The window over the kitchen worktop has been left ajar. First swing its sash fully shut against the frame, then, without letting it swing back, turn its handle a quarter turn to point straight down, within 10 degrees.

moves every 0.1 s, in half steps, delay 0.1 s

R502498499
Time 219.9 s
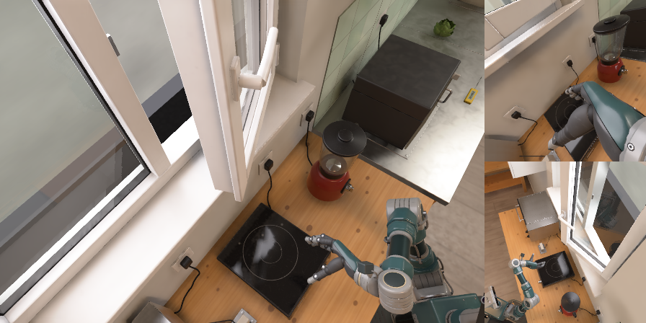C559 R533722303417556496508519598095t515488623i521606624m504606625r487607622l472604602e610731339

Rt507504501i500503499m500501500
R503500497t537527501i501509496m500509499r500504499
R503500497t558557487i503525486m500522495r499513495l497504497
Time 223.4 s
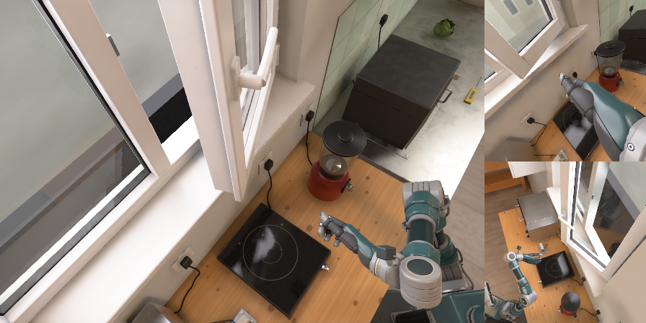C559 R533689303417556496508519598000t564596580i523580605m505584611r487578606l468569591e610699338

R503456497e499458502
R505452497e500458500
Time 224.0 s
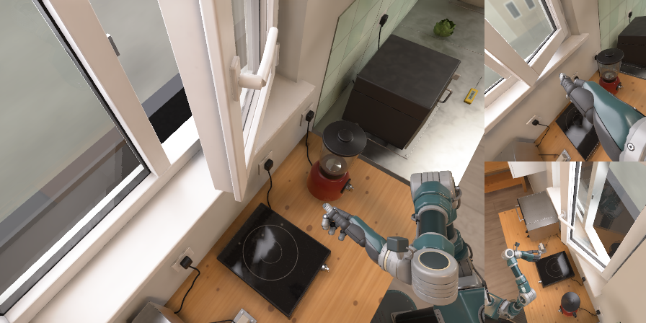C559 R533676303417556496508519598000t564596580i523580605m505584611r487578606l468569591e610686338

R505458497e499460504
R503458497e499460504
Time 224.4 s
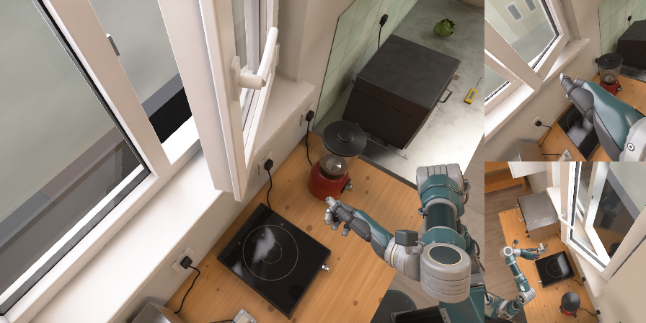C559 R533667303417556496508519598000t564596580i523580605m505584611r487578606l468569591e610677338

R503454497e499458502
R505456497e499458502
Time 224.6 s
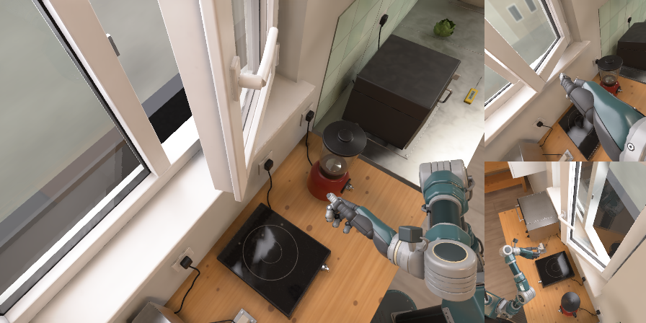C559 R533662303417556496508519598000t564596580i523580605m505584611r487578606l468569591e610673338

R505456497e499458502
R502456499e499458504
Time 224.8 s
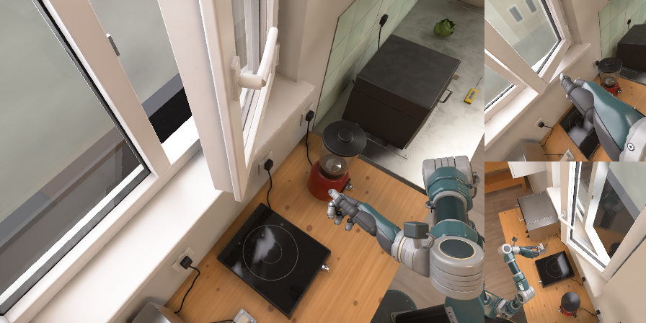C559 R533658303417556496508519598000t564596580i523580605m505584611r487578606l468569591e610668338

R503456497e499456502
R503456497e499458502
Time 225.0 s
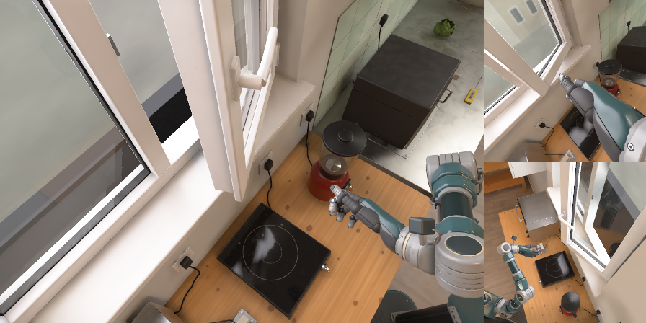C559 R533653303417556496508519598000t564596580i523580605m505584611r487578606l468569591e610664338

R505454497e499458502
R505456497e499458502
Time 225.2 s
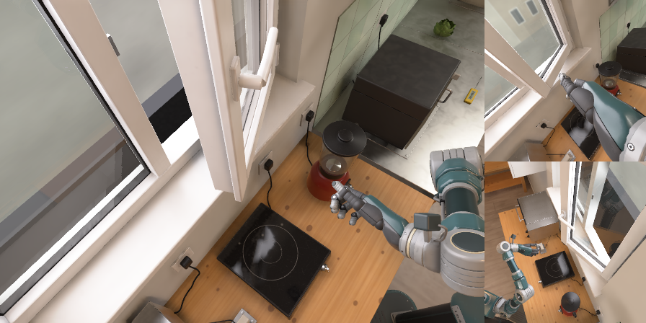C559 R533649303417556496508519598000t564596580i523580605m505584611r487578606l468569591e610659338

R503458497e499458504
R503454497e499458502
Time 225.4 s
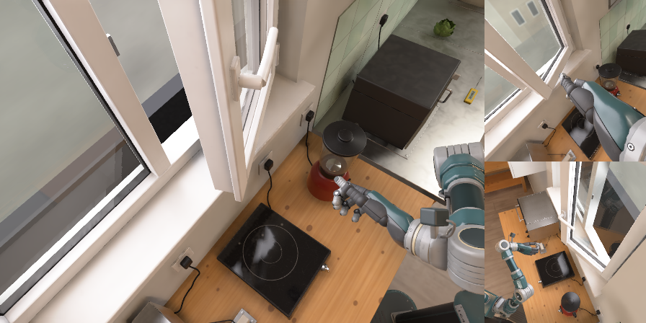C559 R533644303417556496508519598000t564596580i523580605m505584611r487578606l468569591e610655338

R502456499e498458501
R503454497e499458502
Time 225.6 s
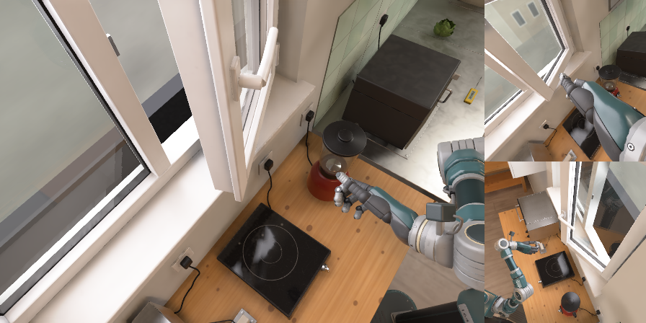C559 R533640303417556496508519598000t564596580i523580605m505584611r487578606l468569591e610650338

R503456497e499458504
R505456497e499456504
